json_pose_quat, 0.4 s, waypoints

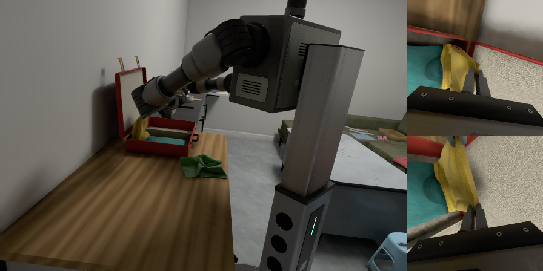R 735 86 179, 36 67 -65, 48 47 74, 7. L 639 184 178, 53 52 -67, 48 47 74, 7. Base. Camera -463 867 520, 67 -67 -31, -68 -73 10
{"right": {"position": [0.735, 0.086, 0.179], "rotation": [0.060, 0.310, 0.854, 0.413], "gripper": 0.007}, "left": {"position": [0.639, 0.184, 0.178], "rotation": [0.157, 0.354, 0.842, 0.376], "gripper": 0.007}, "base": [0.000, 0.000, 0.000]}

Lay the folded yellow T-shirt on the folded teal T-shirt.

{"right": {"position": [0.690, 0.041, 0.149], "rotation": [0.027, 0.313, 0.873, 0.374], "gripper": 0.006}, "left": {"position": [0.595, 0.139, 0.148], "rotation": [0.128, 0.357, 0.862, 0.337], "gripper": 0.006}}
